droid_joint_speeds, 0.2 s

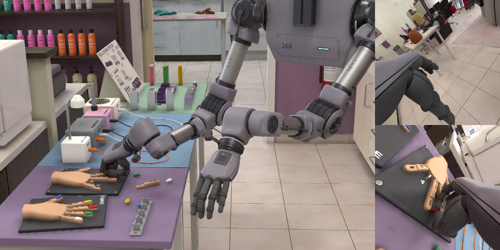R joints 10 14 76 -32 -82 60, 440 -507 16, -26 -22 -94, 44 -89 9, 0, tips 15 37 108, 21 54 108, 5 44 68, -12 41 61, -27 38 55. L joints 33 -17 73 159 63 -168, 675 17 139, 14 -4 -99, -99 -11 -14, 96, tips 15 12 123, 26 -105 124, 5 -106 125, -16 -106 122, -40 -102 103. Torso joints 498. Base. Camera 1730 704 739, -78 -55 -30, -57 82 -2

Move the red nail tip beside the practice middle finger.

[-0.03, -0.01, 0.05, -0.01, -0.02, 0.00, 1.00, -0.001, 0.005, -0.003, -0.001, -0.007, 0.001, 0.000, 0.000, -0.006, 0.000, 0.000, 0.000, 0.000, 0.000, 0.000, 0.00, 0.00, 0.00, 0.00, 0.00, 0.00, 0.00, 0.000, 0.000, 0.000, 0.000, 0.000, 0.000, 0.000, 0.000, 0.000, 0.000, 0.000, 0.000, 0.000, 0.000, 0.000, 0.000, 0.000, 0.000, 0.00]
